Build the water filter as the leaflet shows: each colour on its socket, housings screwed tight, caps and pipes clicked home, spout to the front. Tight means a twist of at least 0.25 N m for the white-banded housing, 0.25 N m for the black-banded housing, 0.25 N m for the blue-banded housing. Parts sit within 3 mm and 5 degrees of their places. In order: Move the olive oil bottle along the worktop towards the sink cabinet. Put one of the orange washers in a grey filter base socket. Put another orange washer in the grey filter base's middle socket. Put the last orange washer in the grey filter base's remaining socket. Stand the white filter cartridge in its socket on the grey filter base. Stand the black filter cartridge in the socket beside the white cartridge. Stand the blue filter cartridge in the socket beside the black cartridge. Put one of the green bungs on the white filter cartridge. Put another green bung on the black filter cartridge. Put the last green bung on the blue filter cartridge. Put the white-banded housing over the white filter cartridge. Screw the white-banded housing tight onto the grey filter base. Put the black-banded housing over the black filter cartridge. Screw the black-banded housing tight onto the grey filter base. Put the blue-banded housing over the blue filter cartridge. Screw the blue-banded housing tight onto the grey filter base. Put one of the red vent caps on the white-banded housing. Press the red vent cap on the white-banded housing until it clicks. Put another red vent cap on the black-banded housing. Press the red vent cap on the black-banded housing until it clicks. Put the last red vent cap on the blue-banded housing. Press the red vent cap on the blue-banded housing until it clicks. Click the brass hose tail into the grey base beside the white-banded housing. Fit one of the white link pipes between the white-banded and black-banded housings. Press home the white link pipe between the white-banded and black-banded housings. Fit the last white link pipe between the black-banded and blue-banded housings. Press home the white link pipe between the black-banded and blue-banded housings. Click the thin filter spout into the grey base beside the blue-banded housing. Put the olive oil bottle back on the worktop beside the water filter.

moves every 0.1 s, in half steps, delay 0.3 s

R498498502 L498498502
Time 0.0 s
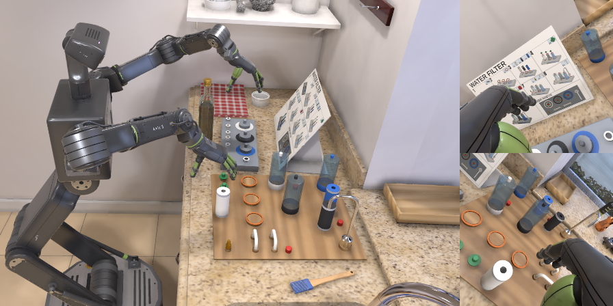C534 R507696517500600501599500516096t515488623i521606624m504606625r487607622l472604602e435634453 L533672613500600500401500484096t515512623i521394624m504394625r487393622l472396602e460657659

hold
Ri501500500r500489501l500498501
Ri502500500m501500500r500458494l502476507
Ri502500500m502500500r502437467l506446496
Rm502500500r503450448l507439468
Rl505462455
Rl501489465
Rl500500486
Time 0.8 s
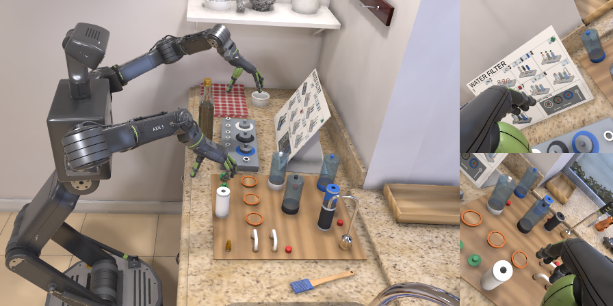C534 R507696517500600501599500516096t515488623i523605624m505606625r488550602l476562605e435634453 L533672613500600500401500484096t515512623i521394624m504394625r487393622l472396602e460657659

Rr500501495l501500495
Rl501501497 L489490507
Rl500501497 L476478515
Rr500500499l500501499 L452472532
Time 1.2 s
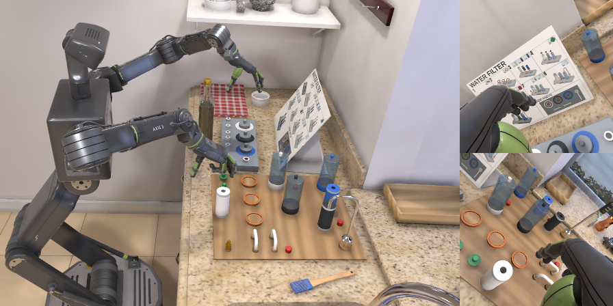C534 R507696517500600501599500516096t515488623i523606624m506606625r490540570l478538563e435634453 L533672613500600500401500484096t515512623i521394624m504394625r487393622l472396602e460657659

L427476549
L409482563
L399486570
L394492571
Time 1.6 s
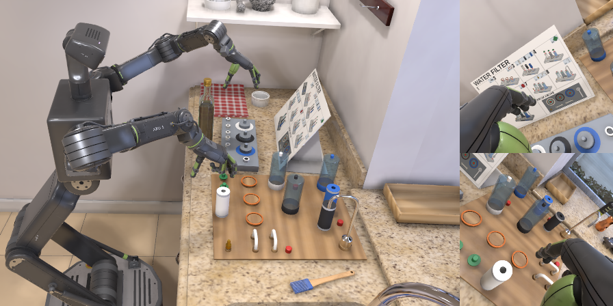C534 R507696517500600501599500516096t515488623i523606624m506606625r490540566l479539560e435634453 L526668618500600500401500484096t515512623i521394624m504394625r487393622l472396602e454656667

L393496569e416510572
R498498500 L393500569e399502570
L392502571e395512564
L392506571
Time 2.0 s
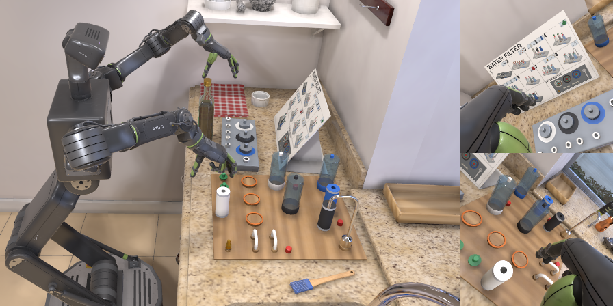C534 R507696517500600501599500516096t515488623i523606624m506606625r490540566l479539560e435634453 L504666633501600500401501484096t515512623i521394624m504394625r487393622l472396602e439659683

L395508570498500500500
L395514568
L395518570500500502500
L395524568
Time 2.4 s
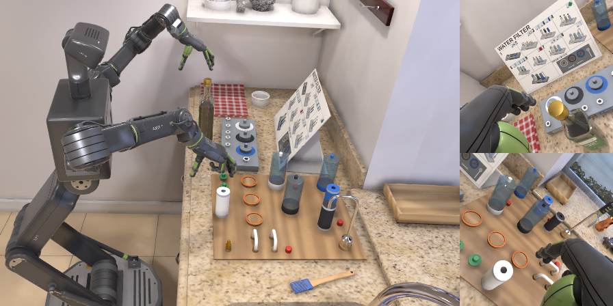C534 R506695517500600501599500516096t515488623i523606624m506606625r490540566l479539560e435634453 L481667648501600500401501484096t515512623i521394624m504394625r487393622l472396602e416664695

L397532566
L406540561
L417548552
L439552539
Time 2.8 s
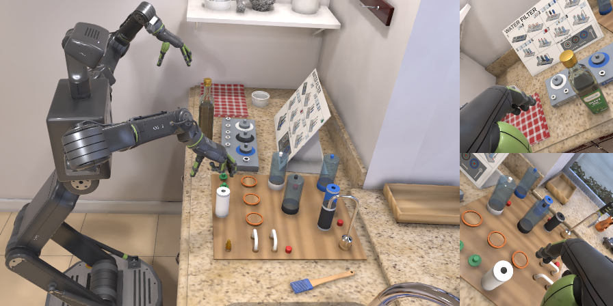C534 R507695517500600501599500516096t515488623i523606624m506606625r490540566l479539560e435634453 L458672663501600499401501484096t515512623i521394624m504394625r487393622l472396602e389676700

L465548522
L485532508
hold
L502500500
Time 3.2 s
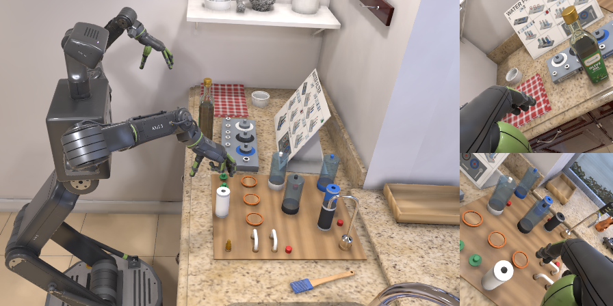C534 R506695517500600501599499516096t515488623i523606624m506606625r490540566l479539560e435634453 L442683674501600499401501484096t515512623i521394624m504394625r487393622l472396602e366686694

hold
hold
hold
hold
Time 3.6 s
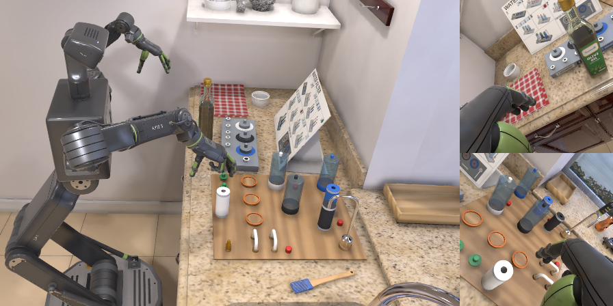C534 R506695517500600500599499516096t515488623i523606624m506606625r490540566l479539560e435634453 L441686674500600499401500484096t515512623i521394624m504394625r487393622l472396602e363686693

hold
L500496498
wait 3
R500498498
R501496494502502500500
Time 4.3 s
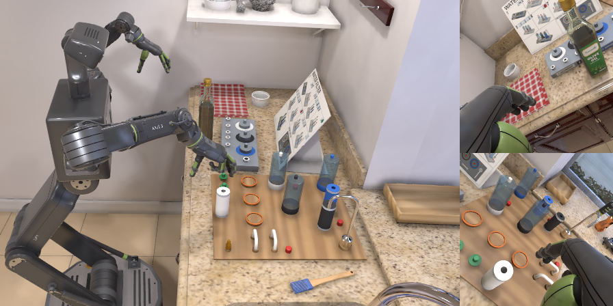C534 R506695517500600500599499516096t515488623i523606624m506606625r490540566l479539560e435634453 L441686674500600499401500484096t515512623i521394624m504394625r487393622l472396602e364686694

R503492490504504499500
R504486484506508497500
R505482478508510497500
R507480473512512498500
R508476469516514498500
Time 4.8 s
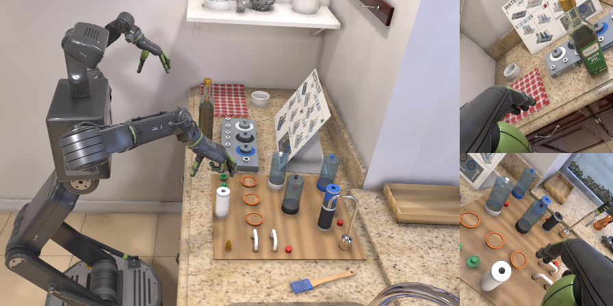C534 R507694515502600503599498513096t515488623i523606624m506606625r490540566l479539560e434635452 L441686674500600499401500484096t515512623i521394624m504394625r487393622l472396602e364686694

R506474465518516498500
R507474463520518499500
R505472462525518497500
R504474464529518498500e475554471
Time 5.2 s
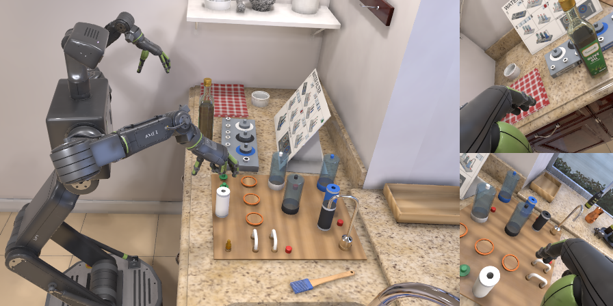C534 R508689509504599515600495502096t515488623i523606624m506606625r490540566l479539560e429642446 L441686674500600499401500484096t515512623i521394624m504394625r487393622l472396602e364686694

R504476466530516500500
R504478470532514502500
R505480476534512502500
R508482485536508502500
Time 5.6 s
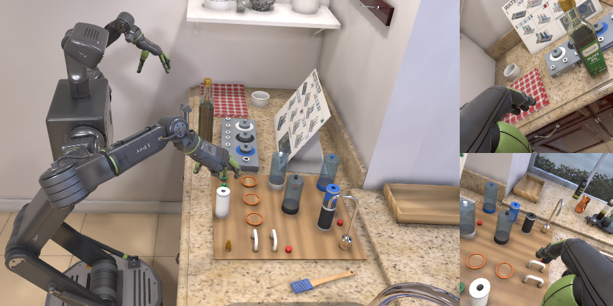C534 R509683502509593534599495488096t515488623i523606624m506606625r490540566l479539560e424654439 L441686674500600499401500484096t515512623i521394624m504394625r487393622l472396602e364687694

R509484495538504505500 L502500500
R507484507537500507500
R510484519537494507500e538574503 Le500500502
R512486530535492508500e553574511
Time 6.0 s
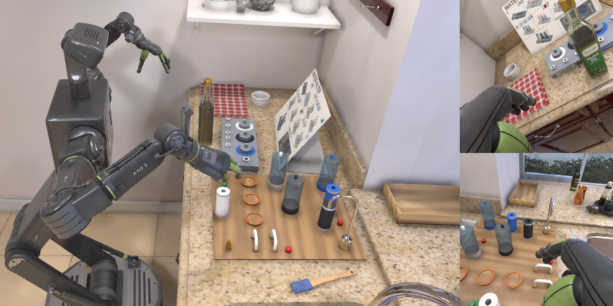C534 R511678500510581558598502481096t515488623i523606624m506606625r490540566l479539560e426672435 L441686674501600499401500484096t515512623i521394624m504394625r487393622l472396602e364687694

R517494540531492512500e562564520
R522504549522492515500e567548527
R523500555511486509500e571536531
R518490563502478500500e576520538
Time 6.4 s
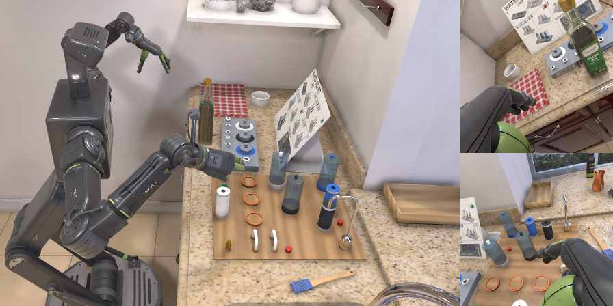C534 R513675506501563578599513488096t515488623i523606624m506606625r490540566l479539560e437688437 L441686674500600499401500484096t515512623i521394624m504394625r487393622l472396602e364687694

R513480570497472494500e579510544
R511474576493470491500e580498550
R506470581489470489500e578480554
R500466585485470488500e572470555
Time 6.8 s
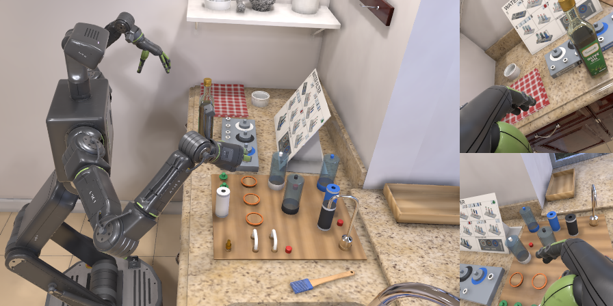C534 R516674520487560579599516505096t515488623i523606624m506606625r490540566l479539560e454693445 L441686674500600499401500484096t515512623i521394624m504394625r487393622l472396602e364687694

R491464586482470486500e566460557
R485462585480472483500e559448558
R482462580476474483500e553440563
R478462576474476483500e543436560
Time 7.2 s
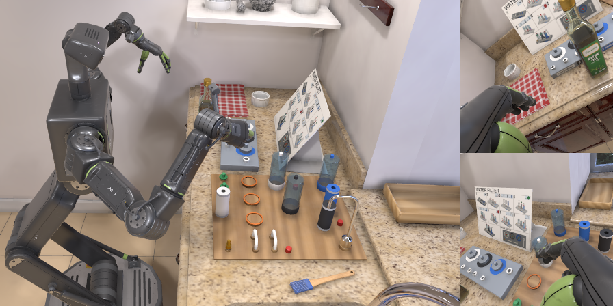C534 R516667538475570567596509526096t515488623i523606624m506606625r490540566l479539560e470687458 L442686674500600499401500484096t515512623i521394624m504394625r487393622l472396602e364687694

R475462571474478483500e535430561
R474466561472482482500e523430555
R473468555472484480500e515430554
R472468549474486481500e508430551
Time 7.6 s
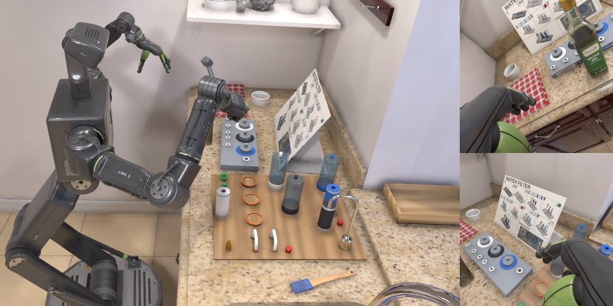C534 R512660555474584547590504543096t515488623i523606624m506606625r490540566l479539560e480673471 L442686675500600499401500484096t515512623i521394624m504394625r487393622l472396602e364687694

R472470543474490481500e502434549
R475474535474492483500e498438546
R478478530478492485500e493446539
R481480524480494485500e490452533
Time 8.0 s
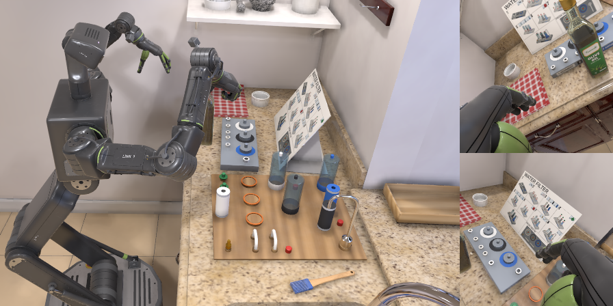C534 R507654566484595525586501552096t515488623i523606624m506606625r490540566l479539560e482657483 L442686675500600499401500484096t515512623i521394624m504394625r487393622l472396602e364687694

R482482518482496486500e490458531
R484482514483498488500e489462527
R489486511487498490500e489470521
R491490507491498493500
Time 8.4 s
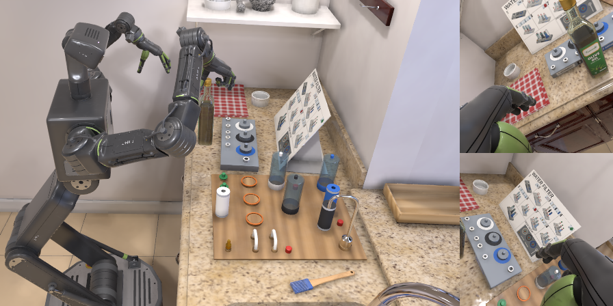C534 R503650571494599508583501555096t515488623i523606624m506606625r490540566l479539560e480646491 L442686675500600499401500484096t515512623i521394624m504394625r487393622l472396602e364687694

R494492503495498495500
R496496500498500498500
hold
hold
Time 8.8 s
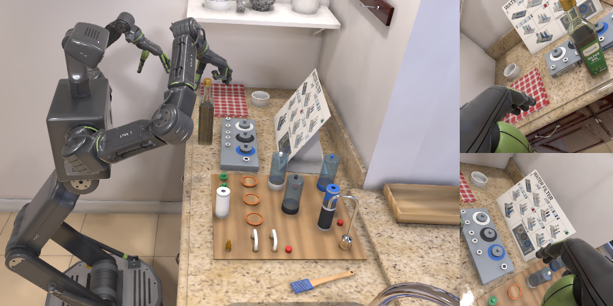C534 R501648573499600500583500556096t515488623i523606624m506606625r490540566l479539560e478641495 L441686675500600499401500484096t515512623i521394624m504394625r487393622l472396602e364687694

R498498498
hold
hold
R497498496
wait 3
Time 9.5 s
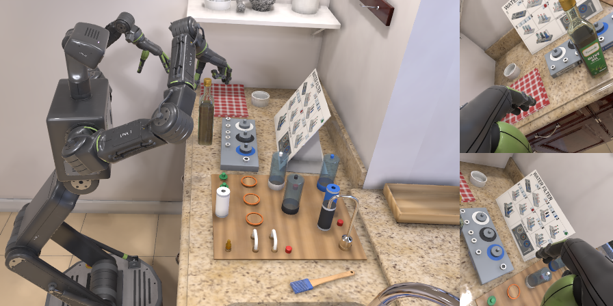C534 R501648573500600500583500556096t515488623i523606624m506606625r490540566l479539560e478641495 L442686675500600499401500484096t515512623i521394624m504394625r487393622l472396602e364687694

B500502502
B501510511
B501523526
R497498508498500500500 B501535541
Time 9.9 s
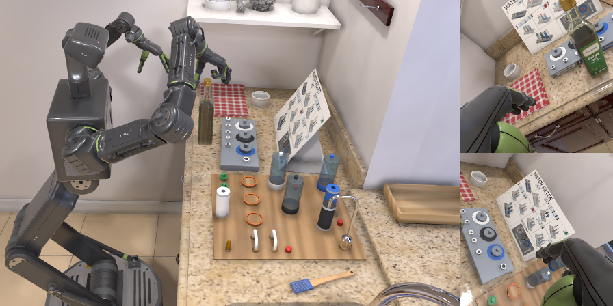C534 R501648573500600500583500556096t515488623i523606624m506606625r490540566l479539560e478641495 L441686675500600499401500484096t515512623i521394624m504394625r487393622l472396602e364687694

B501543550
R493496515 B501546553
B501542548
B501534539
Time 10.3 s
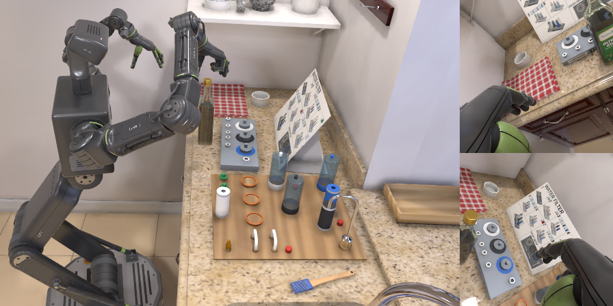C534 R498648598499600500576500565096t515488623i523606624m506606625r490540566l479539560e484641519 L427686692500600499404500473096t515512623i521394624m504394625r487393622l472396602e347687703

B501520524
hold
hold
hold
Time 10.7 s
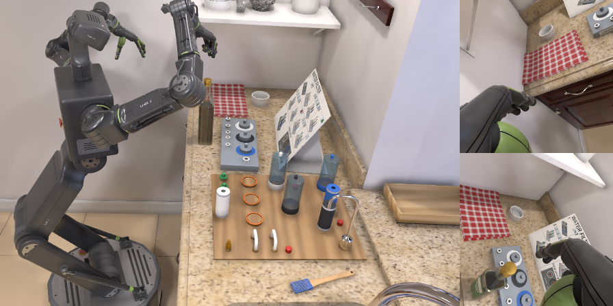C534 R489647628500600499568501574096t515488623i523606624m506606625r490540566l479539560e486641544 L408686712501600499408500461096t515512623i521394624m504394625r487393622l472396602e330687712

hold
hold
hold
hold
